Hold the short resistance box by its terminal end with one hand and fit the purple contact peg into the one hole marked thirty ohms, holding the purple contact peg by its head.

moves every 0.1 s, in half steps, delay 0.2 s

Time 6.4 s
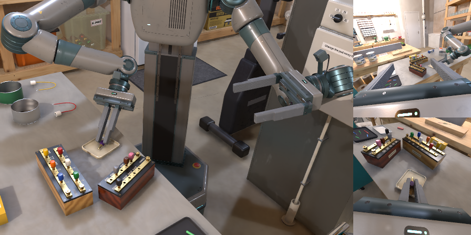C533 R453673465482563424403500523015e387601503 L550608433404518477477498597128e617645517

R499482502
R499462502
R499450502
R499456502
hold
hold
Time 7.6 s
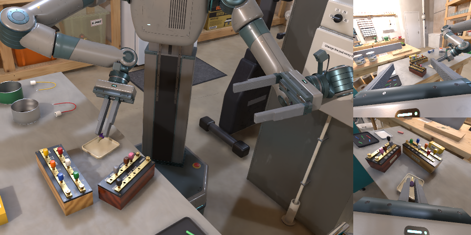C533 R453665465482563425403499523015e386596503 L549608433404518478477496597128e617645517

R499470502525480532500 L469526516550502503500
R501472498525480532500 L466528517553500502500
R503474495526478530500 L464526515553498502497
R505476492526478530500 L465526514551494501500
R506476487524476529500 L465526514551494501500
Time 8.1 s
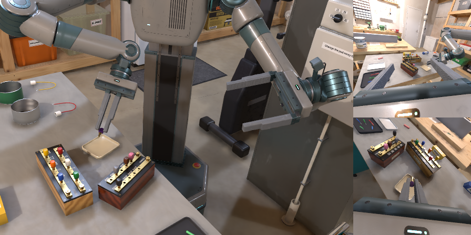C533 R453660464477570432403476508015e390583499 L544613436404522485478464591125e617644516

R508478486525476528500 L467526515552492500500
R508480486525474528500e530442490 L467526515552492500500
R510482485525474528500e530444490 L467526515552490500500
R511484483525472528500e527446491 L467526515552488500500
R511484483526472526500e526452493 L468526513550486499500
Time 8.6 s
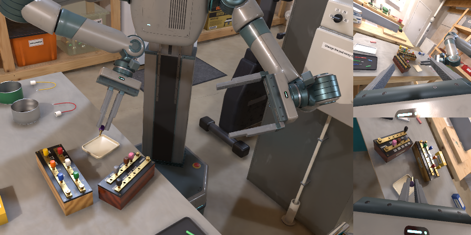C533 R455656461473576440411457486015e395571497 L537619438404526489474435571125e618645517

R511484483525472525500e528456494 L466526512549486500497e493506503
R512484481525470525500 L466528512549484500500e493510503
R510486480523470524500 L465528514549484500500e493510503
R511486479523468524500 L468528513549482500500e497508505
R510486480524468522500 L468526513549482500500e499508506
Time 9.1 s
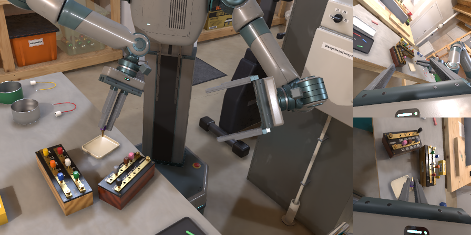C533 R457654457470580448424447462015e401562496 L531624440405530489469415542122e617646518

R512486481524468522500 L468526513548480499500e499508506
R513486480522466521500 L468526513548478499497
R513488480519466522500 L468526513547476501500
R511488479519466522500 L468528513547476501500
R511488479519464522500 L469528511546474503500
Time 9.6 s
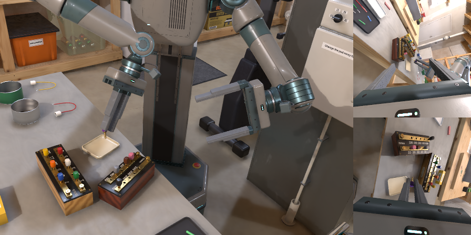C533 R460651453468583454444444438015e406556495 L525630442407533487466406507119e618647520

R512488477521464520500 L469528511546472503500
R512488477519464519500 L469526511543472503500
R514488478518464521500 L469526511542470505497
R514488478516462520500 L468526513541470507497
R514488478516462520500 L471526512541468507500
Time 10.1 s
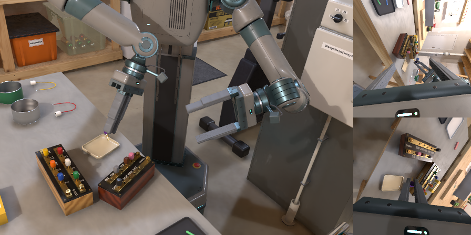C533 R463649448467584457470448420015e411553494 L519636443409536480470409472116e618649523

R512488477516462520500 L471526512540466508500
R512488477516462520500 L471528512539466510500e482530524
R512488477513460520500 L471528512538464512500e477536526
R513488475513460520500 L472526511536464513500e473538528
R513488475513460520500 L471526512535464515500e469540530
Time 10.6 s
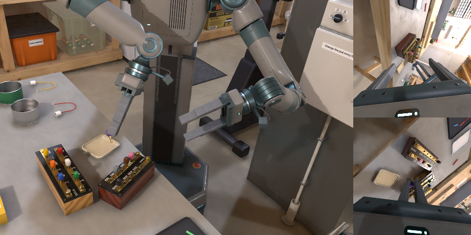C533 R466648443467584458499455411015e416550494 L514642445412538470485419443116e616654528

R513488475512460519500 L473526514534464514500e464544534
R513490475512460519500 L474526512533462516500e458550537
R513490475512460519500 L474526512532462517500
R513490475511462521500 L474526512531462522500
R513490475511462521500 L474526512530462524500
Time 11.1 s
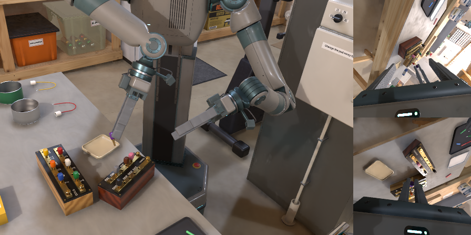C533 R468646438467584456529465411015e420548493 L508648447418537457510435425116e610663535

R513490475510460522500e528494496 L475526510527462524500
R513490475508460521500e527492498 L473526509527462524500
R514490474508460521500e527492498 L474526507526462526500
R513492472508460521500 L474526507524462529500
R513494472510460522500 L473526505523464531500
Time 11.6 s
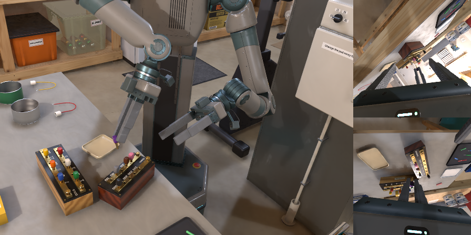C533 R472644432467582453557477421015e426547493 L503653449424533444539455420116e595675546

R514496474510462522500 L475528503522464533500
R513498475508462521500 L474528500522466533500e354542586
R512502477508462521500 L475528498521466534500e338534590
R509512482506464520500 L474528496518466535500e318522591
R505518489504468519500 L473530490518466535500e328510583
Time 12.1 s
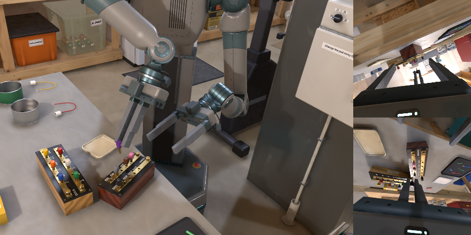C533 R474644427468580449578492438015e430546493 L499659449432527431565479427116e570685563

R503516495503478514500 L471534479514472530500e359498556
L469536471510480522500
L476528473506488513500
L486516484
L494506494
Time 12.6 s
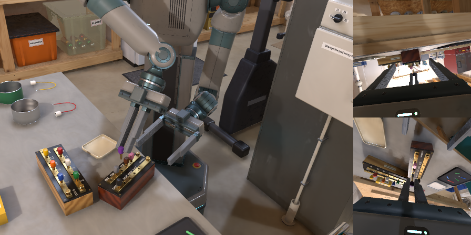C533 R475647425468578446586500450015e432547492 L493665444440521423579499438116e545686573

hold
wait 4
L499496502
hold
hold
L501496503
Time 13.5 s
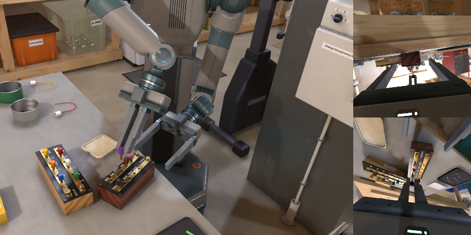C533 R475647425468578446586500450015e432547492 L492666443441521422580500439116e543685574

hold
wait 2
L488502485499498502493
L476508466498494503488e487496475
L466512453e485496464
L464516452e488494459
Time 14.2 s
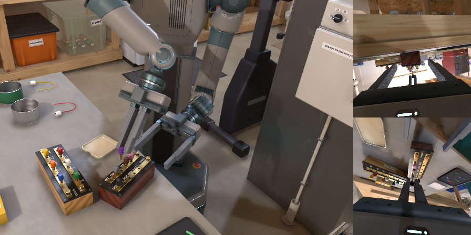C533 R475647425468578446586500450015e432547492 L491666441441520422580500440104e542685572

L468516457e498496458
L475514465e502496463
R501498503 L482510479e502498475
hold
L497500498
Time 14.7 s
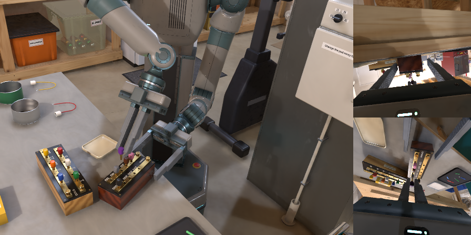C533 R475647425468578446586500450015e432547492 L485670433443519420581501442104e541684565

L500498500498500499490
hold
hold
hold
L499498502500500500495
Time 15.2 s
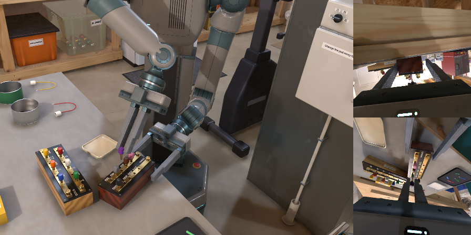C533 R475647425468578446586500450015e432547492 L485670432443519420581500442094e541684565

hold
L499498502500500500473
hold
hold
hold
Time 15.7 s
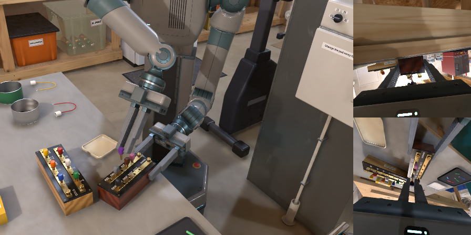C533 R475647425468578446586500450015e432547492 L485670432443519420581500442075e541684565

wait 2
R499510502500508500500 L502498501
R500522504500516500500 L504498500
R500532504502516501500
R501532503500512500500
R501528503
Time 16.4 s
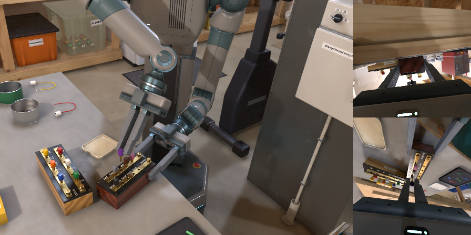C533 R475650425465578448583501445015e434550491 L485670432443519420581500441075e541684565

R501524503
R501516503
R501512503
hold
hold
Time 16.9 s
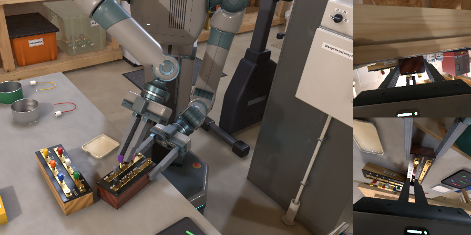C533 R475654425464578449582500443015e436554490 L485670432442519421581500441075e542684564

R499500502
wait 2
R502500501
R503502499
R503504499
R502504501
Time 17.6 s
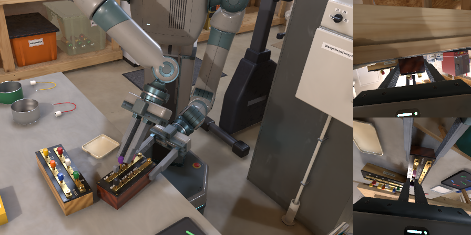C533 R475655425464578449582500443015e436554490 L485670432442519421581500441075e541684565

R502504501
R501506503
hold
hold
hold
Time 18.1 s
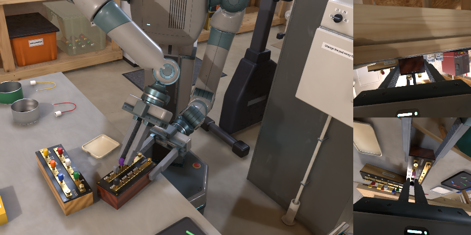C533 R476657425464578449582501443015e437556490 L485670432442519421581500441075e541684565

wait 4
R502498501
hold
hold
R502504501500500500500
R502510504
R502518504 L499498502
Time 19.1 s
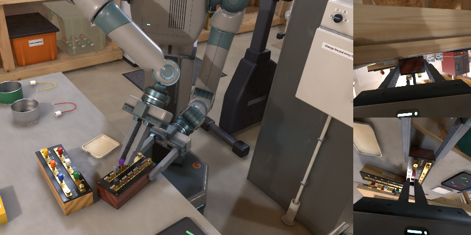C533 R476657425464578449582501442015e437556490 L485670432443519420581500441075e541684565

R502522504e494530494
R501524503e491542492
R501526503e488542493
R501528503e490538494
R502524504
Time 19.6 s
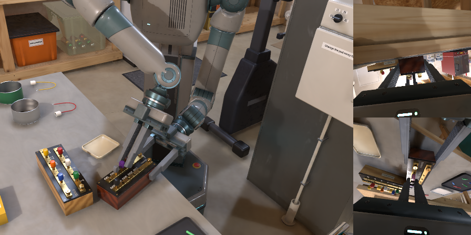C533 R476659425462577448581501442015e437560489 L485670432443519420581500442075e541684564

R502514504
R502504504
R502496504
R502488504
hold
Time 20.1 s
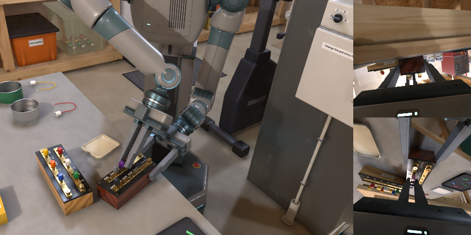C533 R476659425463577449582501442015e436561489 L485670432443519420581500442075e541684565

hold
R502488504
L499498502500500500500
R502488504
hold
hold
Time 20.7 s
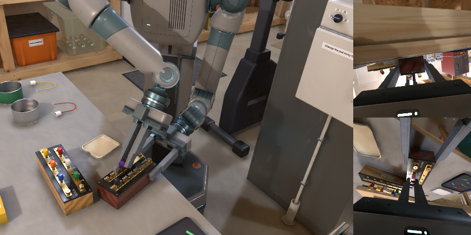C533 R476659425464579450582501442015e435560489 L485670432443519420581501442075e541684565

R502492504 L499500502
R503494502497500501510
hold
R502498504
hold
R499498502 L499498502500500500530
R499486502
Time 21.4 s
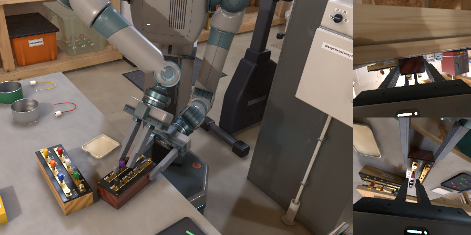C533 R476658425464578449582501442025e435560489 L485670432443519420581500442075e541684565

R499468502 L502498504
R500444504 L511490516
R503424507 L522482533
R508404514 L537472554
R514388523 L548462570e501504555
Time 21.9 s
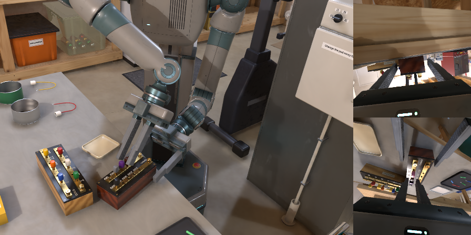C533 R476653425464578449582501443025e434555490 L486669433443519420581500442105e541685566

R518380528 L560456582e505504564
R520382529 L560452585e512504564
R514414523 L547466565
L525478539
hold
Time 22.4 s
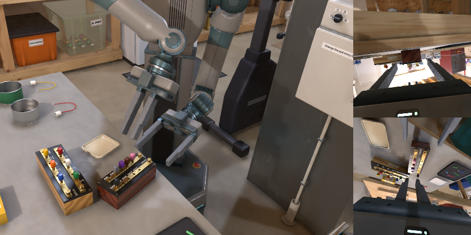C533 R479632429464578449582500443025e433541494 L496662447443519420581500442105e543686578

hold
hold
R501496503 L501498503
hold
hold
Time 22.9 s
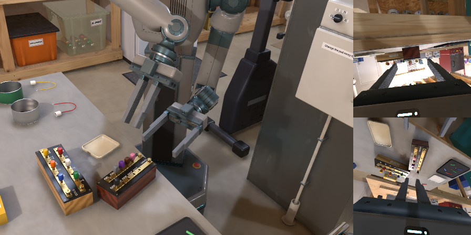C533 R480628430464578449582501442025e433540495 L498661450443519420581500442105e544686580

R495516497 L487508483500500500497
R491534492 L474518462
R487552487 L461528445e480496452
R485560483500502500503 L455534436500500500496e491496443
R485564483 L455532436e495496440
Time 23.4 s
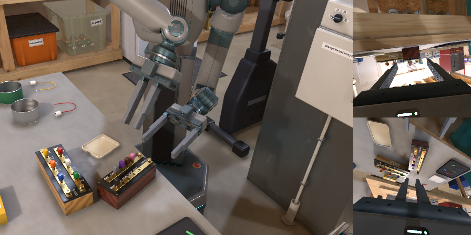C533 R479631429464578449582501442025e433543494 L496662447443519420581500442102e542685576

R486566484 L457530440e492494445
R490566486498500499500 L464524449e488494452
R490568489 L471520460500500500492e487494461
R493566496 L480512476e490496475
R497562498 L489504488500500500495e493496484
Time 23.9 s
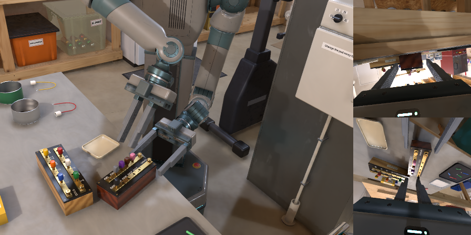C533 R476644425463578450581501442028e433552491 L488669434443519420581500442089e540684567

R497554501 Le496498491
R499544502 L499500502500500500477
R499536502
R499526502
R499516502
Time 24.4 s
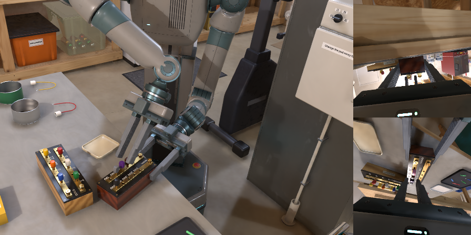C533 R476656425463578449581500442028e434559489 L486670432443519420581500442075e540684565

hold
hold
R501500503
hold
hold
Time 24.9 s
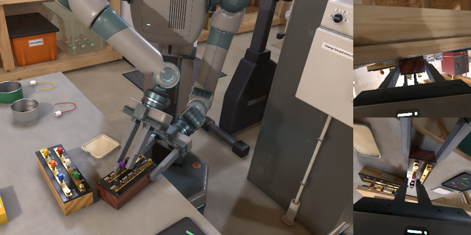C533 R476659425464578449581500442028e435561489 L486670432443519420581500442075e540684565

R502498501500500500496
R501500498499500502473
hold
hold
hold
hold
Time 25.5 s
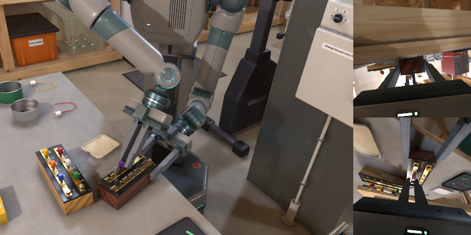C533 R476659425463578449581501442015e435561489 L486670432443519420581500442075e540684565

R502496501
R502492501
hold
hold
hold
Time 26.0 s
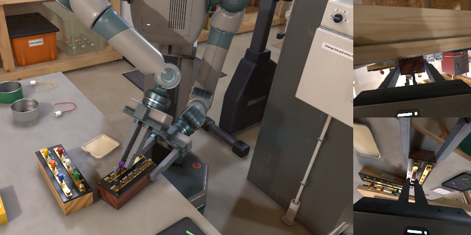C533 R476659425463578449581501442015e435561489 L486670432443519420581500442075e540684565

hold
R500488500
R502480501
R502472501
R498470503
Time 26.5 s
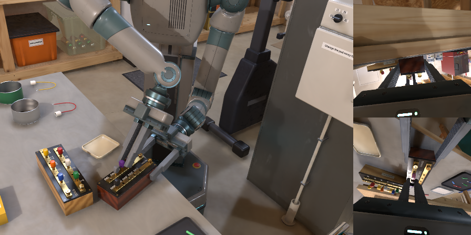C533 R476657424463578449581500442015e435560489 L486670432443519420581500442075e540684565

R498476503
hold
hold
hold
hold
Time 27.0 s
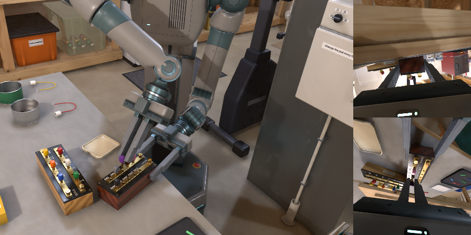C533 R476653424463578449581500442014e434557489 L486670432442519420581500441075e540684565

R499506502
R501512503499502502500
R501516503
R501512503
R499510502
R499510502
hold
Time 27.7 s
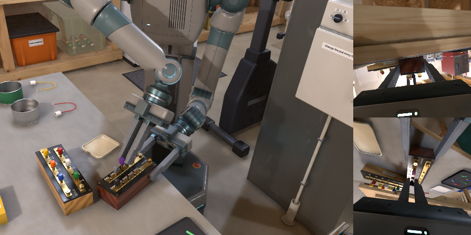C533 R476656425462577449581501441014e436559489 L486670432442519420581500441075e540684565

hold
hold
R501500503
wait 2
R501504503
R501510503
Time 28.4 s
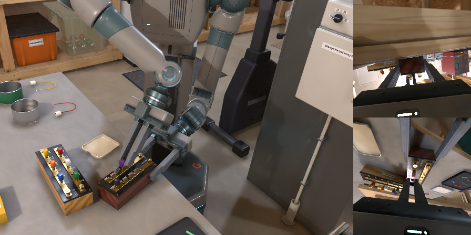C533 R476657425462577449581501441014e436560489 L486670432442519420581500441075e540684565

R499516502
R499520502
R501520503
R501526503
hold
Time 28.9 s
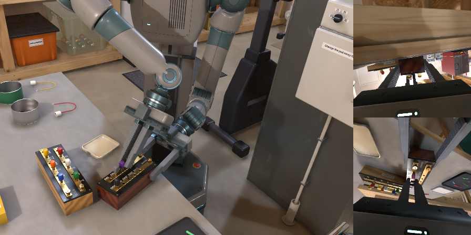C533 R476659425461576448581501441014e437561488 L486670432442519420581500441075e540684565

hold
R501512503
R501502503
R501498503
hold
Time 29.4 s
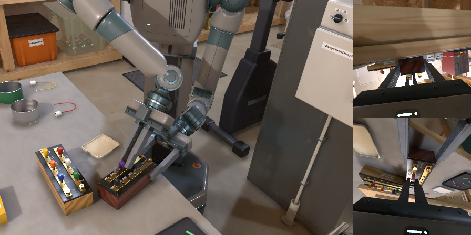C533 R476659425461576448581501441015e437562488 L486670432442519420581500441075e540684565

hold
hold
R501496503500500500500
R499494502
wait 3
R500492500
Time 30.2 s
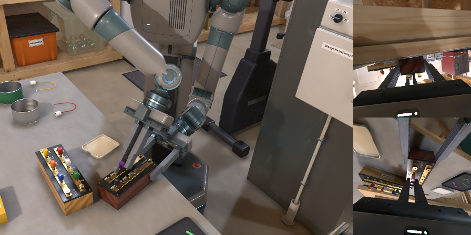C533 R476659425462577449581501441015e436561489 L486670432442519420581500441075e540684565

hold
hold
R501492503
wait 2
R501496503
R501498503499500502510
hold
R501506503500500500500
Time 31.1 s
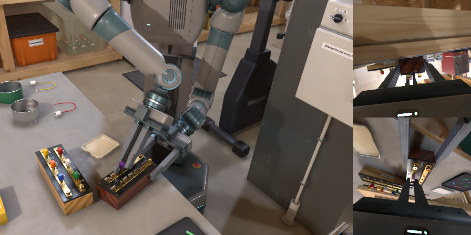C533 R476658424462577449581501441015e436561489 L486670432442519420581500441075e540684565

hold
R499498502 L502498501501498498530
R498486503
R501468503 L502496504
R501446506 L509488515500500500500
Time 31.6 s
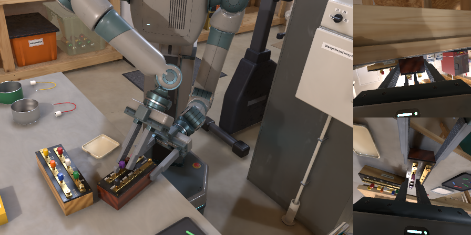C533 R476659424462577449581501441024e436561489 L486670432443519420581500442098e539684565

R503426507 L520480532
R508404514e495434516 L537470554e524508536
R515388521 L548462570e533508549
R520380529 L558456584e539508558
R520384532 L560454585e526506561
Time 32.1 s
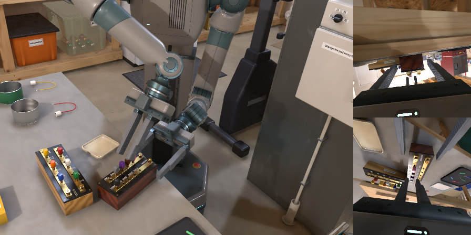C533 R477647425462577448581500441024e435551491 L490667437443519420581500442105e542685571

R516414524 L547466565e511504547
hold
L509490515
hold
hold
